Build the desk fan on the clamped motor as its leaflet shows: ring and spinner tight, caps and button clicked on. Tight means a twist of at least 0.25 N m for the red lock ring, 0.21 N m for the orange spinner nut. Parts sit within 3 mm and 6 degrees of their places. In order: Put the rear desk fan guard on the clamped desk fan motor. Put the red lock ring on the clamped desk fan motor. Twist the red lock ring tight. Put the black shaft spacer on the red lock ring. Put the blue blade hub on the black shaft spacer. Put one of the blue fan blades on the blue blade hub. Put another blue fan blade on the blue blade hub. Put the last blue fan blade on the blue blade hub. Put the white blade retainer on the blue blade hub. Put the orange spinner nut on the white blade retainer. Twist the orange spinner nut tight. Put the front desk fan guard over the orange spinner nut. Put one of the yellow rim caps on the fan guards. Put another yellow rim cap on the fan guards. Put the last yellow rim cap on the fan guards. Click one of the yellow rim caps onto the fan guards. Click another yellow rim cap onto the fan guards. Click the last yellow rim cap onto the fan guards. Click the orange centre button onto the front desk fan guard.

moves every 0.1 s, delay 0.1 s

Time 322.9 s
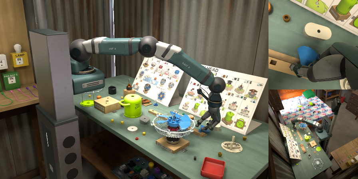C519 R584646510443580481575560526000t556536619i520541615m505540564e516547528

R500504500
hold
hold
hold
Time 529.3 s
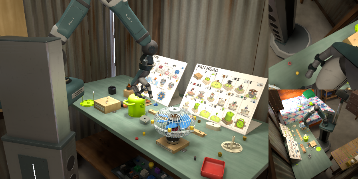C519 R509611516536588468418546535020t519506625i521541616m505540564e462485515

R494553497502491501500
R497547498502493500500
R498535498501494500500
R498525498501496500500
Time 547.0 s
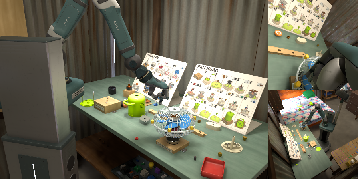C519 R528610510507600500600493502000t521544580i518548625m506544575e456481505

R497507499
R499503500500500500500
hold
hold
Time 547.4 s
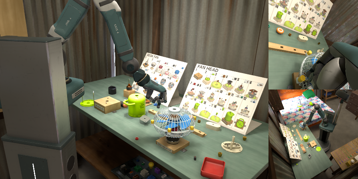C519 R527612510507600500600493502000t521544580i518548625m506544575e458481505

R500503500
R500507500
R500509500
R500509499
R499508499
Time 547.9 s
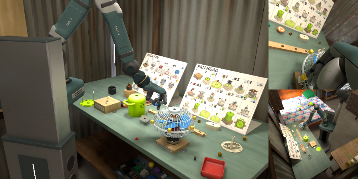C519 R527615510507600500600493502000t521544580i518548625m506544575e461483505

R499506500
R498506500
R497508499
R497509499i499500500
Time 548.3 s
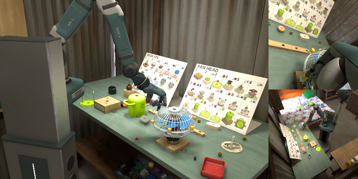C519 R527616510508600500600492502000t521544580i518548625m506544575e462484505

R497510499
R497510497500501502500
hold
R498510498
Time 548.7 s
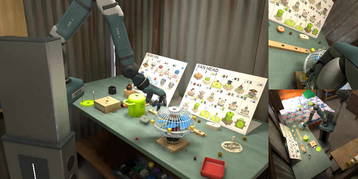C519 R527616509508600501600492501000t521544580i517547624m506544575e462484505

R499511499
R497510500499499502500
R495510501
R495510500i499502501
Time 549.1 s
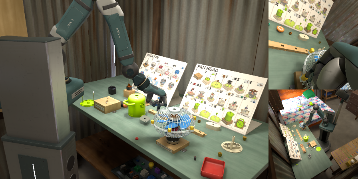C519 R527616510508600500600492501000t521544580i517547624m506544575e462484505

R495510498
R497510498i499503501
R498510498i499503501
hold
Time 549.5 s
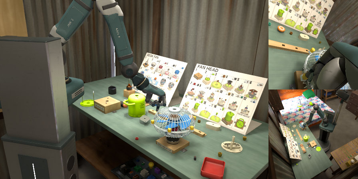C519 R527616510508600500600492501000t521544580i517547624m506544575e462484505

hold
R498509498
R499508498i499504501
R500503499
R500496498500500501500
R500485494500501500500i499505502
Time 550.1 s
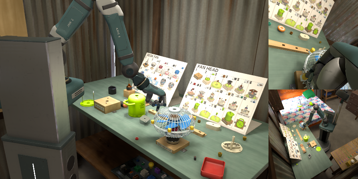C519 R527616510507600500600493502000t521544580i517547624m506544575e461484505

R498475488500503500500i499503501
R492474476500506500500i500501500
R489481464500509500500i500498499
R487494459500510501500
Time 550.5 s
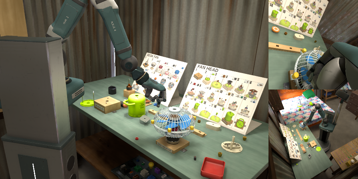C519 R525607502508600500600492495000t521544580i517549625m506544575e451477501

R486506461500510501500i500498500
R489514471499507500500i500499500
R493516481499504500500
R496512489500503500500
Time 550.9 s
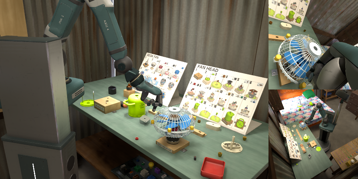C519 R520609489507600499598493483000t521544580i517548624m506544575e453479497

R498507495
hold
hold
hold
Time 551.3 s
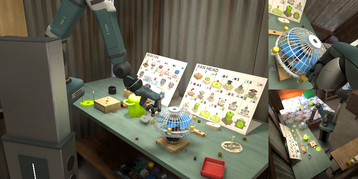C519 R519612487507600499598493480000t521544580i517547624m506544575e454480496

R500503499
R500506499
R500509498
R500510498
R500507499500500500500
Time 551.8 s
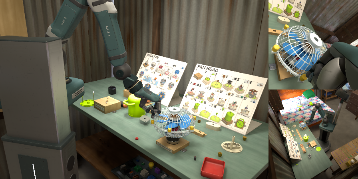C519 R519615486507600498598493480000t521544580i517547624m506544575e457482495

R499505500
R498506500i500501500
R498507500
R497508500
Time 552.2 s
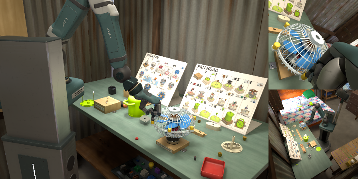C519 R519616486508600498598492480000t521544580i517547624m506544575e459482495

R496509500i500499500
R496510499i500501501
R497510498500500502500i500500501
Ri500502501
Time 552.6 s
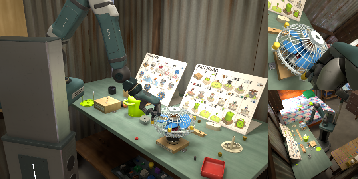C519 R519616486508600498598491480000t521544580i518546624m506544575e459483494

R499509500i499503501
R497510501
R496509502
R495509501i499504501
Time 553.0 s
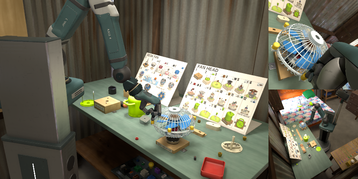C519 R519616486508600499598492480000t521544580i517546624m506544575e459483495

R496510500
hold
R498509499i499504501
hold
hold
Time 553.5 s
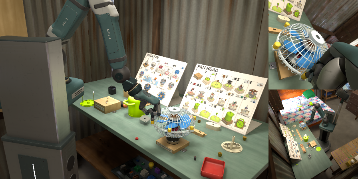C519 R519616486508600498598492480000t521544580i517546624m506544575e459483495

R498508500
R498506500
R499501500
R501495499i499505502
R505484496i499505502
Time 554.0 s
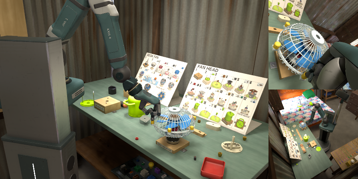C519 R519616486507600499598493480000t521544580i517547624m506544575e458482495

R510474491500502501500i500501500
R518474482501504502500i500498499
R526482473501505503500i500498499
R529495468500505503500i500502501
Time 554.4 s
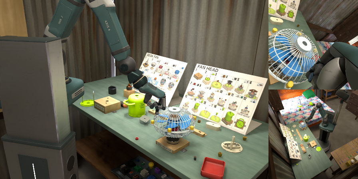C519 R526606479504600499597496475000t521544580i518546624m506544575e452479494

R526507468500505503500i500502501
R518513476501504502500
R510515485500503501500
R505511492
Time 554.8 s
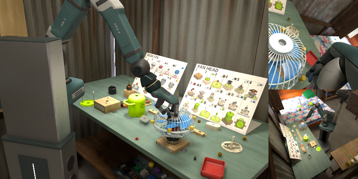C519 R534610469500600500595500469000t521544580i518548625m506544575e459484489

R502506496500500500500
hold
R499501500500500500500
hold
hold
